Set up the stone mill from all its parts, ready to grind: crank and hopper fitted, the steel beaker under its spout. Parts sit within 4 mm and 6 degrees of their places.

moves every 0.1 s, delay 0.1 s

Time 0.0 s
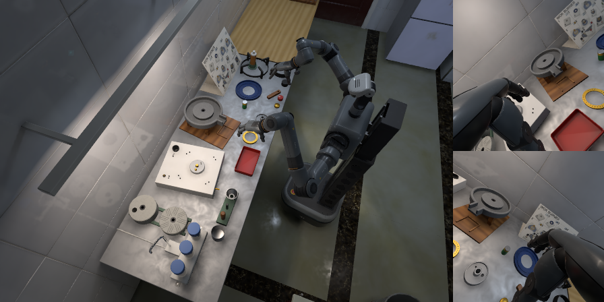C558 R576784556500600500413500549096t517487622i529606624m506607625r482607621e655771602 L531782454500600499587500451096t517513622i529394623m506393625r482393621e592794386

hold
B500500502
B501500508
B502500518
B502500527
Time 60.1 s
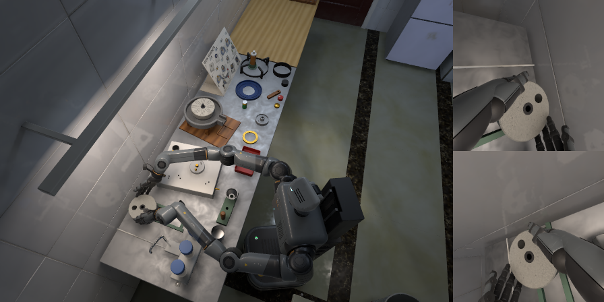C558 R392833387490532406438572531028t558603574i533639601m506657597r478648592e500808439 L392835377452533582542427554028t558397574i533359599m506346600r478354595e504813309

Ri501504492m500472525r502484517 Lm500523520
Ri501505492m500471525r502482518 Li500502502m500523520r502518517
Ri501504492m500470526r502481519 Lm500523520r502517516
Ri501505493m500469526r502481519 Li500501501r502517516
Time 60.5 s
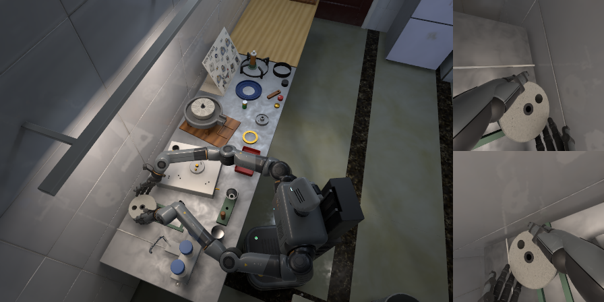C558 R392834387490532406438572531030t558603574i533643594m506656598r478647594e500808439 L392835377452533581542427554027t558397574i533360599m506347601r478354596e504813309

Ri500501500m500469525r502480519 Li500501500m500523519r502517516
Ri500499503r502480519 Li500501500m500524520r502518517
Ri500499502m500469524r502480518 Li500499499
Ri500498503m500469524r502480518 Li500500501
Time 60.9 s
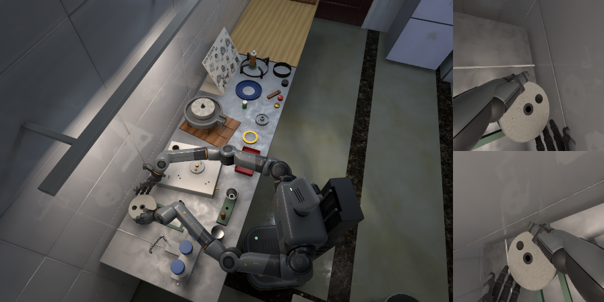C558 R392834388490533406439572532029t558603574i533644595m506654600r478645596e500808439 L392835377452533581542427554028t558397574i533359598m506346601r478354595e504813309

Rr502481517 Li500500501r502519517
Rr502480517 Li500499499
Lm500524520
Li500499498r502520518
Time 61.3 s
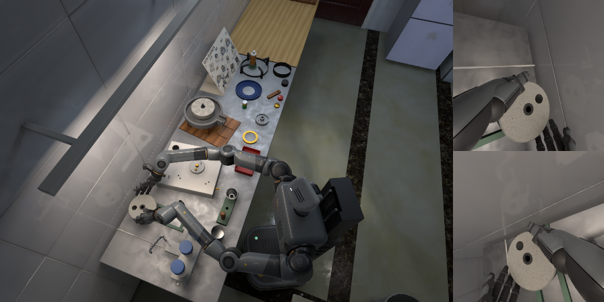C558 R392834388490533406438572532028t558603574i533643596m506653601r478644597e500808439 L392835377452534581542427554028t558397574i533358598m506347601r478354595e504813309

Lm500525520r502521518
hold
Lr502522518
hold
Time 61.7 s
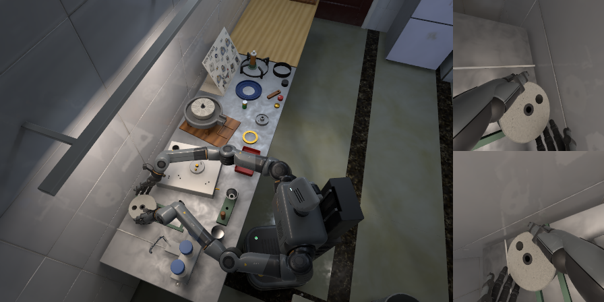C558 R392834388490533406438572532028t558603574i533643596m506653601r478644597e500808439 L392835377452534581541427555028t558397574i533358597m506348602r478356596e504813309

R507495473 L504493524
R508493472 L504491525r502522518e500500503
R508490472 L504488525
R508487473 L504485525
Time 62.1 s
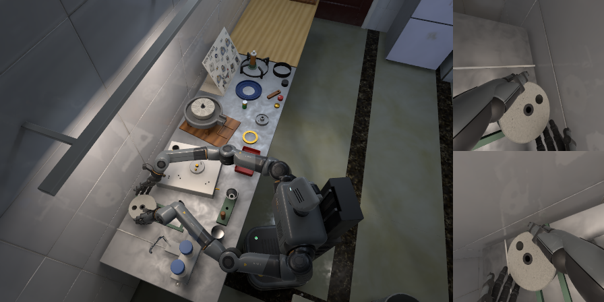C558 R392834388490533406439573532028t558603574i533643596m506653601r478644597e500807439 L392835377452534581541427555028t558397574i533358596m506347601r478355596e504812308

R508483473 L505481525m500524519
R508480473 L506478525
R509478473 L507477525m500524520r503523520
R511479472 L509477525
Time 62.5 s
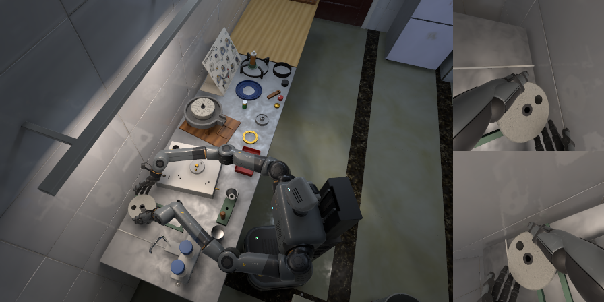C558 R391831388491533406441574532028t558603574i533643596m506653601r478644597e500806439 L391833377453533582540426553028t558397574i533358596m506346600r478354594e503811308

Lm500525521
R509486473
L507485525m500526522r503525522
Lm500527522r503526523
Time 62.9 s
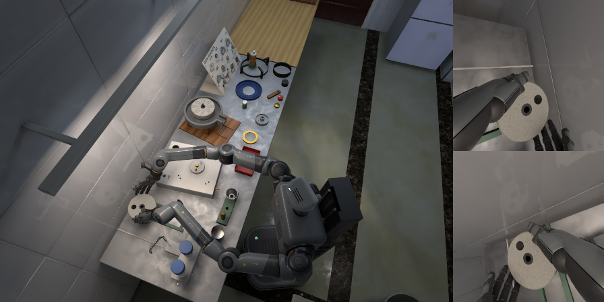C558 R391831388491532406441574531028t558603574i533643596m506653601r478644597e500806439 L391832377453533582541426553029t558397574i533358596m506345599r478353593e503810308

Lm500527523r503527523
Rr502480517 Lm500528523r503528524
R510485472 L508483525
R510485472 L508482525m500529523r503529524
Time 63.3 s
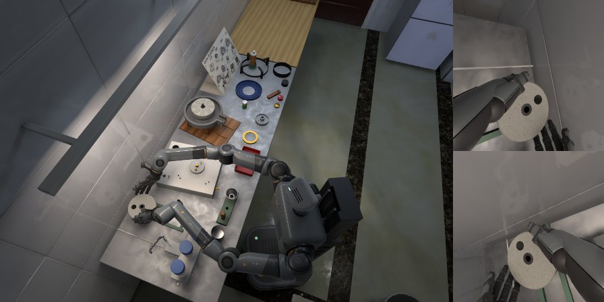C558 R391830388491532406441574531028t558603574i533643596m506653601r478644597e500805439 L391832377453533582541426553029t558397574i533358596m506346600r478353594e503810308

R510483471 L508480526
R511480471 L509478527m500529523r503530524
R512477470 L510475527m500529523
R512475470 L511472526510507505500r503531524
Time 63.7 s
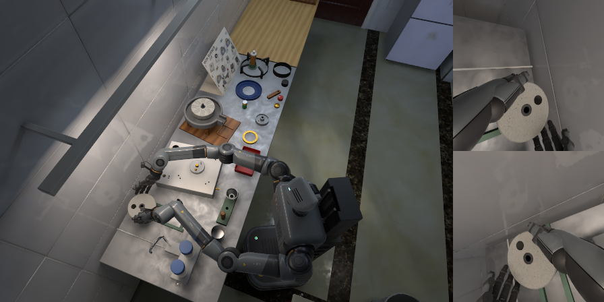C558 R392828388490533406441574532029t558603574i533643596m506654600r478645596e500804440 L391829377453533582540426554029t558397574i533358596m506346600r478353594e503809308

R513473470r502479518 L512470525m500530523
R514471471489493501500 L513470525m500530524r504531524
R515470471487493501500 L513468524512507505500
R515469472486492501500r503478518 L514467522514508506500
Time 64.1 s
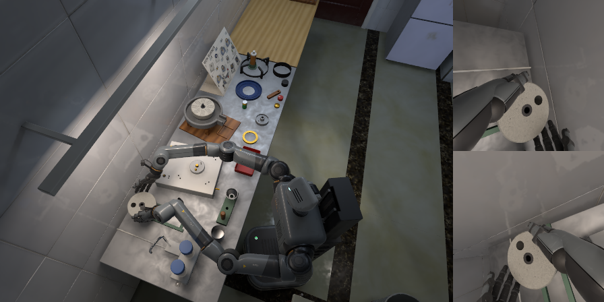C558 R394822388490532406441574532029t558603574i533643596m506654600r478645596e501802442 L393823376453533582541426553028t558397574i533358596m506347601r478354595e503808305

R515469474484491500500 L515466521516508506500m500530523
R516468474483491499500m500468524r503478519 L516466520517509506500
R516468475482491499500 L516465519518509506500e501506487
R516467475481491499500r503477520 L516465518519509506500
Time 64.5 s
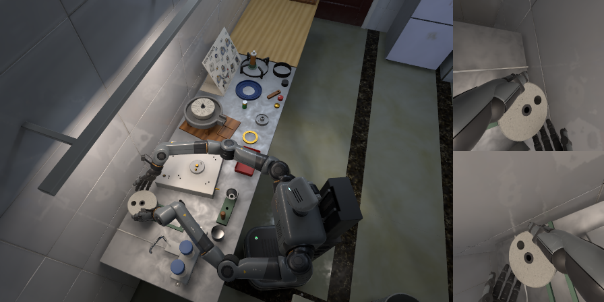C558 R396814389492525403442578525029t558603574i533642596m506655599r478646595e502801444 L396815374455525586543422545028t558397574i533358596m506347601r478354595e503810298

R516468476480491499500 L517465518519509506500
R516468477480490499500r503475521 L517466518520510506500
R515470477480490499500 L516468518520510506500
R514472476480491499500r503474522 L515469518520509506500
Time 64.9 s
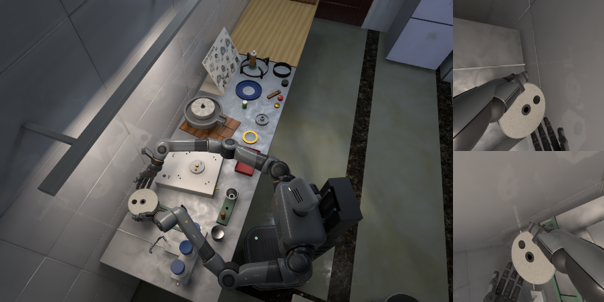C558 R398806391495514401444582515029t558603574i533642596m506655599r478646595e502801445 L400807371458515590546419535028t558397574i533358596m506347601r478354595e504812291

R514475475480491499500 L515471519520509505500
R514476475481491500500r503473522 L514473520519509506500
R513478474482491500500 L513475522518508506500
R512480473483491500500r503472522 L512478523517508505500
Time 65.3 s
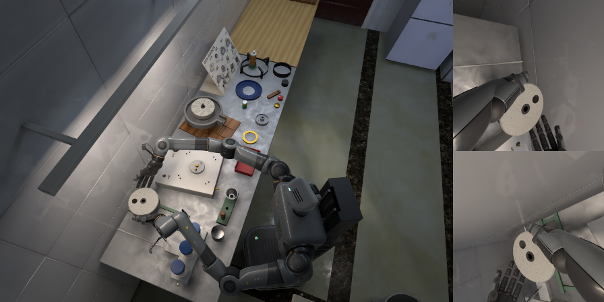C558 R400802392496507400446584508029t558603574i533642596m506655599r478646595e502801445 L402803368460507591547416528028t558397574i533358596m506347601r478354595e505814287

R511482472 Lm500529522
R511484472485492501500r503472522 L510482526
hold
L510482528515507506500
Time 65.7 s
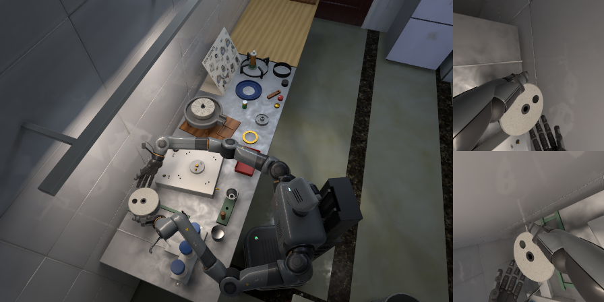C558 R400801392497505400446584506029t558603574i533642596m506654600r478645596e502801445 L402802367460507592547416526028t558397574i533358596m506347602r478354595e505814287

Rr503472522
hold
hold
R511483470m500469524 L511481527m500528521
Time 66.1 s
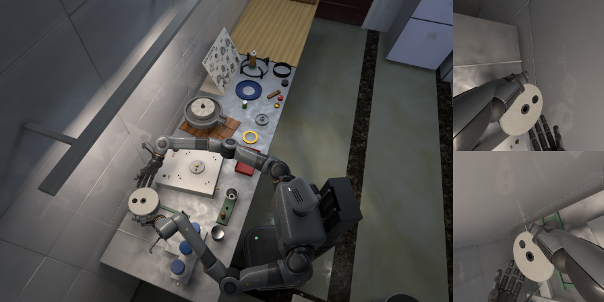C558 R400801393497505400446584506029t558603574i533642596m506654600r478645596e502801445 L402802368460506592548416526028t558397574i533358596m506347602r478354595e505814287

R511479470e494504489 L511477527e501502509
R511473471e495498489 L511472528e501496510
R511467471e494493489 L511466528e501491510
R511464471e494490488 L511462528e500488510
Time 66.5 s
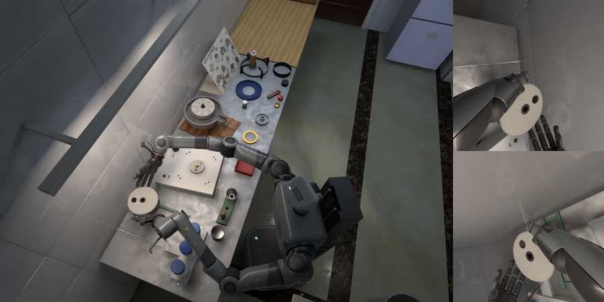C558 R400797392497505400446584506029t558603574i533642596m506654600r478645596e503796445 L402798368460506592548416526028t558397574i533358596m506347602r478354595e505809286

R511459471e494488488 L510457527e500485511
R511457470e493487488 L510456527e500484511
R511459470e494488488 L511457527m500527521e500485511
R511462471e494489488 L511460528e500486510
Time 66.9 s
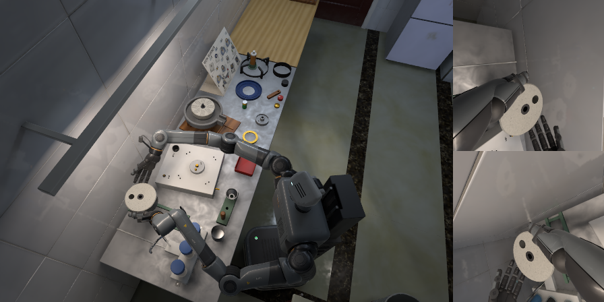C558 R400785392497505400446584506029t558603574i533642596m506654600r478645596e502785445 L402786367460506592548416526028t558397574i533358596m506347602r478354595e505799287

R511464471m500470524e494491488 L511462528e500487510
R510464471e494491488 L510462528r504531524e501488511
R510464471e494490489 L510461527e501487511
R511463471e494489489 L511461527e501487510
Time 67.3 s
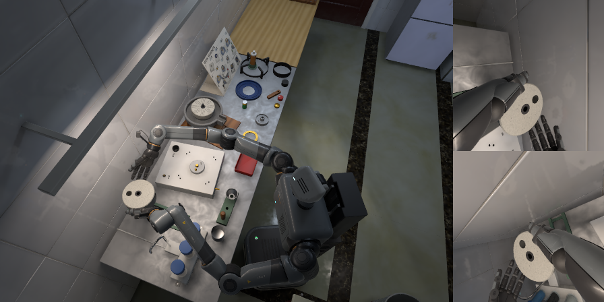C558 R400776392497505400446584506029t558603574i533642596m506654600r478645596e502776445 L402777368460506592548416526028t558397574i533358596m506347602r478354595e505789287

R512463471e495490489 L512462527e501487510
R512462471m500469524e494489489 L511460527e500486510
R511463471e494490489 L511461528e500486510
R511464471e494491489 L511462528m500526521e500488510
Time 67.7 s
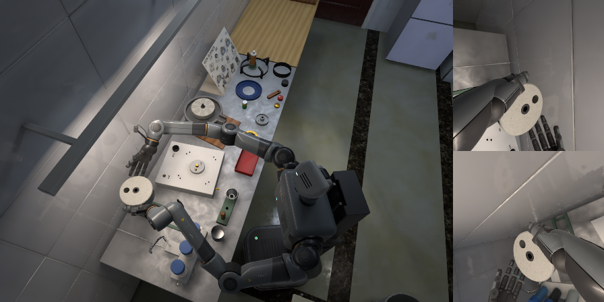C558 R400766392497505400446584506029t558603574i533642596m506654600r478645596e502766445 L402767367460506592548416526028t558397574i533358596m506347602r478354595e505779286

R511466471e494493489 L511464527e501490511
R511465471e494491488 L511462527e501488511
R511463471m500468524e494489489 L511461527e501486510
R511464471e494489489 L511461527e501486510
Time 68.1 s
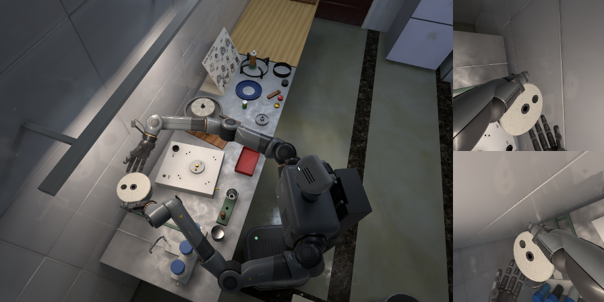C558 R400757392497505400446584506029t558603574i533642596m506654600r478645596e502757445 L402758368461506592548416526028t558397574i533358596m506347601r478354595e505770287

R512466471e495491489 L511464527e501488510
R512471471e495495490 L511469527e501492510
R511477471 L511476528m500527521e501499510
L511481528
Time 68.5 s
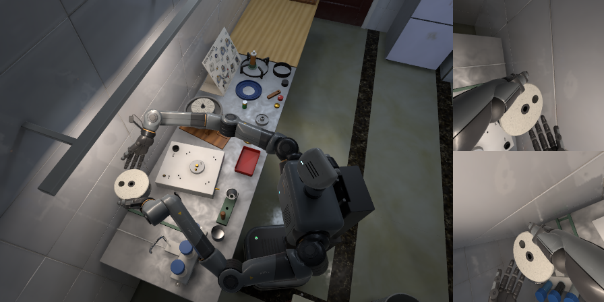C558 R400750393497505400446584506028t558603574i533642596m506653601r478644597e503750445 L402752367460506592548416526028t558397574i533358596m506347601r478354595e505763286

hold
hold
Rm500469523
hold
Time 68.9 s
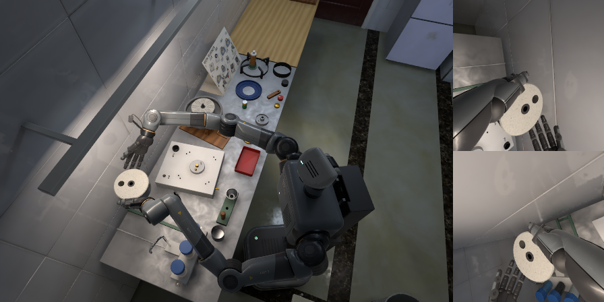C558 R399751393497505400446584506028t558603574i533642596m506653601r478644597e502750445 L401752368460506592548416526028t558397574i533358596m506347601r478354595e505763286

B499500501
Rm500470523 B497500506
B492500514
B487500524
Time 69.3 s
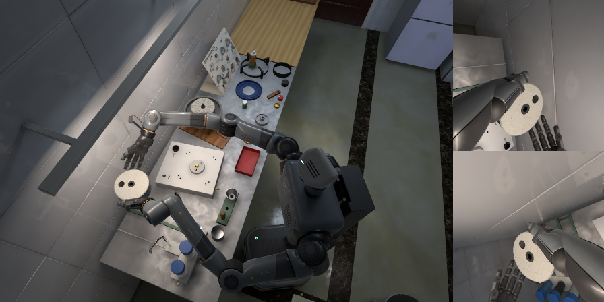C558 R400751390498505400447584505028t558603574i533642596m506653601r478644597e503750444 L402752365459506591548416527028t558397574i533358596m506347601r478354595e508763285

R515483467 L513481524 B482499532
L514480523 B477499541
R518482466 L514480523 B472499547
B468498553
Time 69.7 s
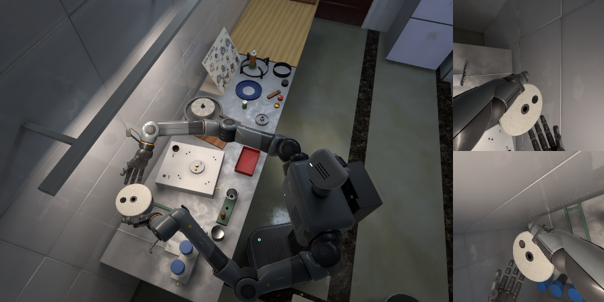C558 R407751368510506401447585499028t558603574i533642596m506653601r478644597e503750434 L412752343449506586544416532028t558397574i533358596m506347602r478354595e526763277

Rm500470523 B465498559
R520482473 L510481529 B462498565
B459497569
L505483528513506508500 B456497574
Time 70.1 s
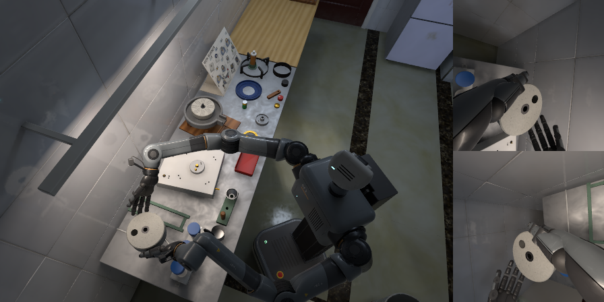C558 R425751335529505405448585489028t558603574i533643596m506653601r478644597e505750418 L435752312433506574538417541028t558397574i533358596m506347602r478354595e560764268

B454497577
R523484476m500471523 L501483529m500526520 B453497578
B452496580
B452496581
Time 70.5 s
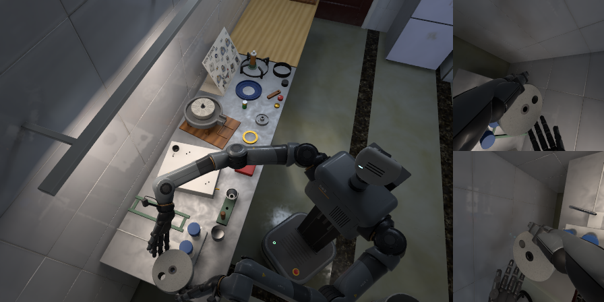C558 R456751298552505415452585477029t558603574i533642596m506654600r478644597e513750399 L471752278417506555526417549028t558397574i533358596m506348602r478354595e602764267

Rr503473521 B453496579
R526484484487492493500 B453496577
Lm500525520 B454497575
Rm500470524 B457497571
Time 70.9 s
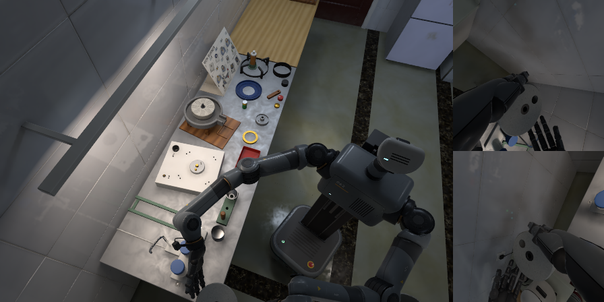C558 R494751271571505430460585466029t558603574i533642596m506654600r478644597e525750382 L514752256406506533514417554028t558397574i533358596m506347602r478354595e643764276

B459497568
Rr503473521 B462497564
Rm500469524 B465498557
L482483525 B469498551
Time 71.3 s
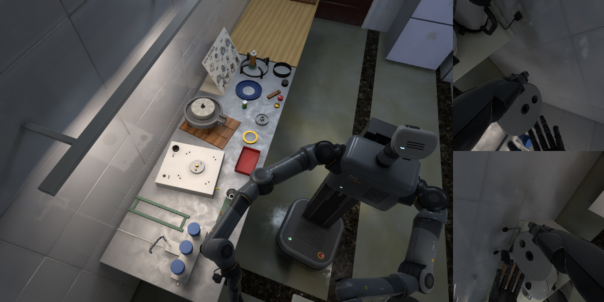C558 R530750257584505446467585458029t558603574i533642596m506654600r478644597e538750372 L552752246401506514503417556028t558397574i533358596m506347601r478354594e675764292

B473498544
B478499537
R528486497m500469524 B483499527
Rm500468524 L476484522 B488499520
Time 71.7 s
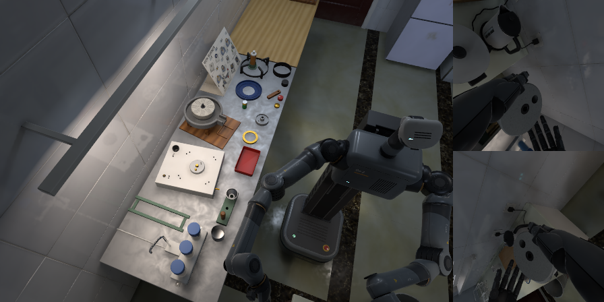C558 R552750252589505456472585454029t558603574i533642596m506654600r478644597e546750367 L575751244400506502496417555028t558397574i533358596m506347601r478354594e692764303

Lm500525520 B492499514
R527486498 L476484521
B497499497
B492499486
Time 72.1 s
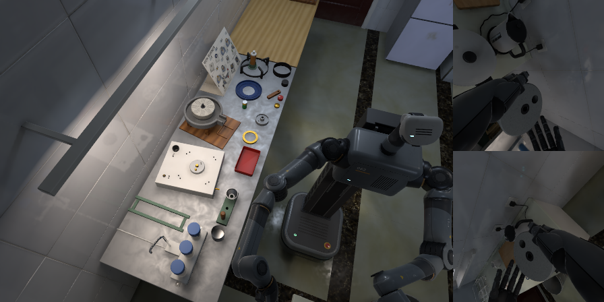C558 R555751252590505457473584454028t558603574i533642596m506653601r478644597e548750368 L578752244400506500495417555028t558397574i533358596m506347601r478354595e694763306

B485500475
R530483504 L479480528 B480500463
R530481509r503474520 L479478533501508516500 B475500452
B469501442
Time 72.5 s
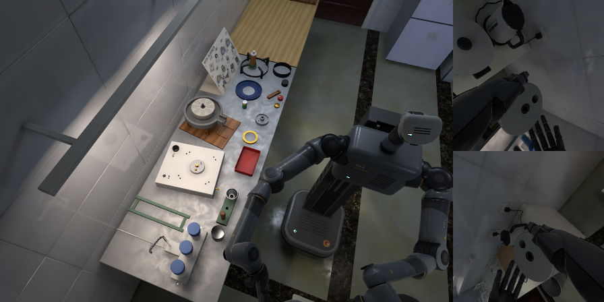C558 R543752267586506450469585456028t558603574i533642596m506653601r478644597e546750388 L566753257401507509499416554028t558397574i533358596m506347601r478354594e689764312

L484477537 B465502432
R535479513491493488500 B461503425
R539476514 L490475542503508516500m500525521 B458503421
R554473513 B455504418
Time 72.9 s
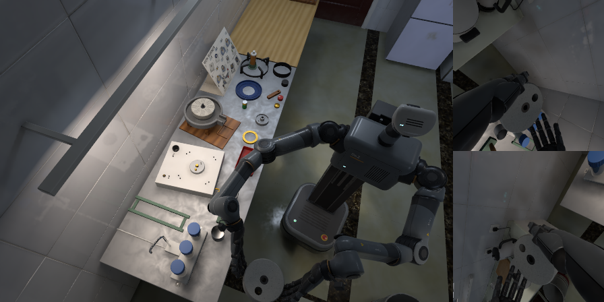C558 R515754309570502429462586465024t558603574i533642596m506645610r479638603e548752434 L541754294404504528511414551025t558397574i533358596m506354608r479362603e676766324

R570472506m500475516r503479515 L502474545m500519514r503526517 B453504416
R586473501492481501500m500517488r499512491 L513478539m500491493r499490494 B452504415
R603468486492476505500m500527481r498523483 L515469547498510509500m500481486r498478486 B452504416
R595472474494477506500m500526480r498519485 L514466548497512509500m500482486r498479485 B452504417
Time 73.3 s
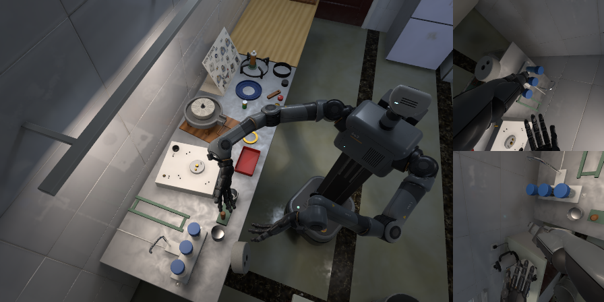C558 R512748370555493417459585466022t558603574i533642596m506640614r479633608e566754483 L527750354415496553531415542021t558397574i533358596m506361614r480371612e663769344

R567485470497482504500m500513488r499511489 L508477532m500490491r499488489 B454504420
R519499476500492501500 L492501495m500494494r499494494 B456504424
R462517489502505496500 L474523464503496496500m500495495 B460503429
R447526499502508494500r500501499 L469529467503496495500r499495495 B464503436
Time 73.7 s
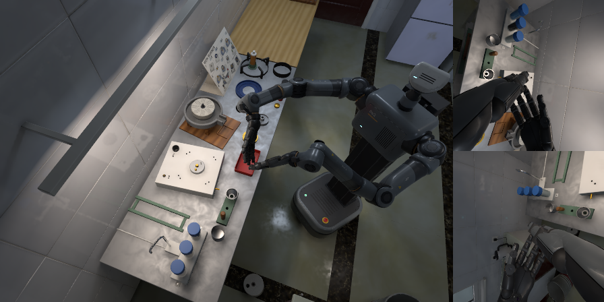C558 R531742417547494412452582469028t558603574i533642597m506653602r478644597e590754511 L531743413435492575546417532028t558397574i533358596m506348603r478359601e652766368

R463517507501507496500 L482514485m500499498r500497496 B467503443
R492500509 B470502450
R509491507 L512490505499499502500 B475502460
L513494499 B481502470
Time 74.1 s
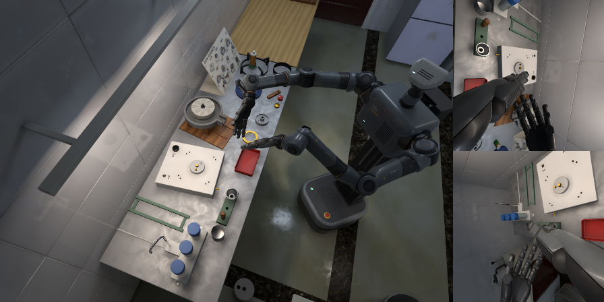C558 R527747454527493404449584479028t558603574i533642597m506653602r478644597e611753533 L531747444446493584549416524028t557397574i533358596m506347601r478356597e650766383

R503498496 B486501480
B492501492
R488509492 L487509492 B500501498
L492505496500500499500 B508501493
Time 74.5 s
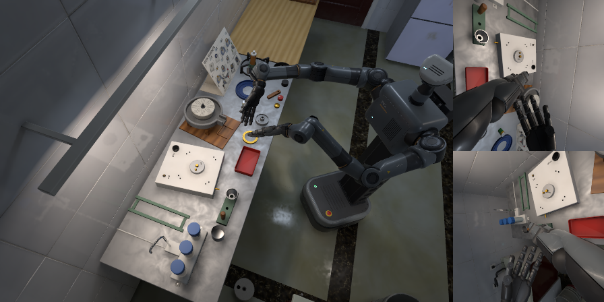C558 R531746461522493403448584482028t558603574i533642597m506653602r478644597e617753536 L535747451449492585550416523028t557397574i533358596m506347601r478356597e650766387

L500499500 B516501482
R503497504 L504496504 B524500470
R500499505 B532500460
B539499452
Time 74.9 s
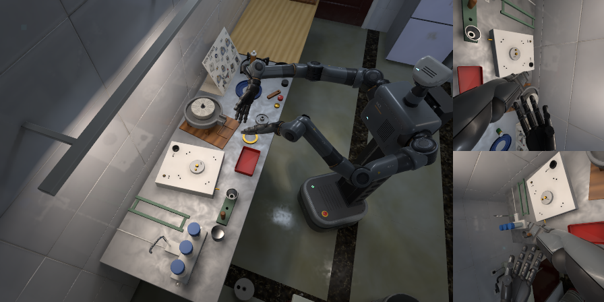C558 R523745471516493402447583486028t558603574i533642597m506653602r478644597e612753541 L526746461454492589551416519028t557397574i533358596m506347601r478356597e635766389

R494504501 L494504501 B546498446
B551498440
B555497437
R502499502 L501499502 B559496432
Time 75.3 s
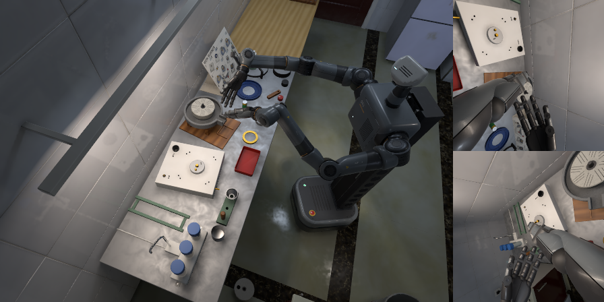C558 R503747500500493400446584495028t558603574i533642597m506653602r478644597e604753554 L504747489470493595553416511028t557397574i533358596m506347601r478356597e602766400

B560496430
B560496432
B560496433
B559496435
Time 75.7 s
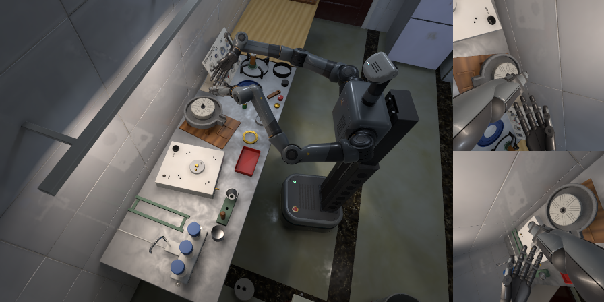C558 R488747539479493402446584506028t558603574i533642597m506653602r478644597e598753571 L487747529490493599554416500028t557397574i533358596m506347601r478356597e564766421

B555496440
B550496445
B545497451
L503498499 B538497461
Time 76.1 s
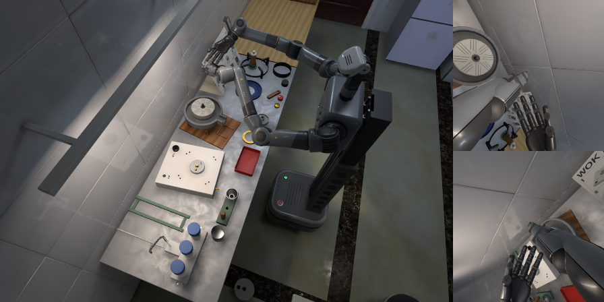C558 R482747575462493408447584515028t558603574i533642597m506653602r478644597e596753586 L479747564507493599553416490028t557397574i533358596m506347601r478356597e537766445

R501498498 B531498469
R501498496 L501498496 B523498478
B515499487
R502498496 L501498496
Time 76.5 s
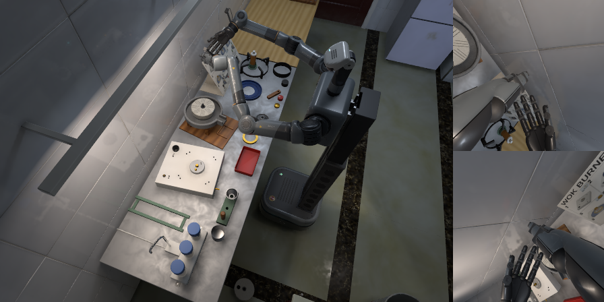C558 R480747591455493411449584519028t558603574i533642597m506653602r478644597e595753594 L477747581515493599552416486028t557397574i533358596m506347601r478356597e525766457

hold
hold
R501498499
hold
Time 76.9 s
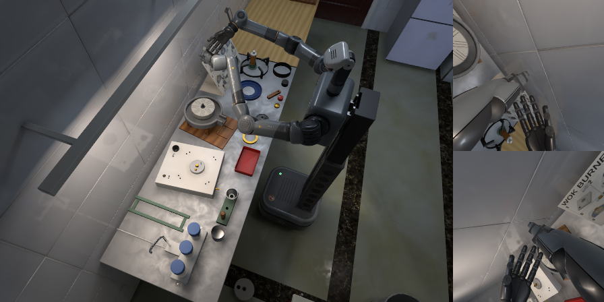C558 R481746589455493411448584519028t558603574i533642597m506653602r478644597e594753593 L477747579515493599553416486028t557397574i533358596m506347601r478356597e525766457

hold
hold
hold
hold
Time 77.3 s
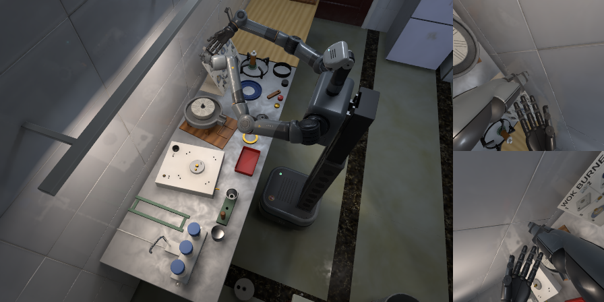C558 R480747590455493411449584519028t558603574i533642597m506653602r478644597e594753594 L477747580515493599553416486028t557397574i533358596m506347601r478356597e525766457

hold
B500500500
B497500495
B490500484
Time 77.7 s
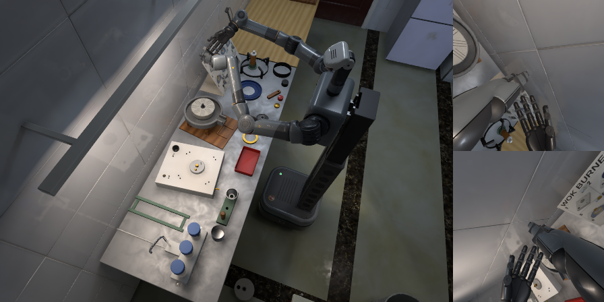C558 R481747590455493411449584519028t558603574i533642597m506653602r478644597e595753593 L477747580515493599552416486028t557397574i533358596m506347601r478356597e525766457

B483500469
R506497500 L506497500 B476501454
B470502442
R506498503 L506498502 B465503433
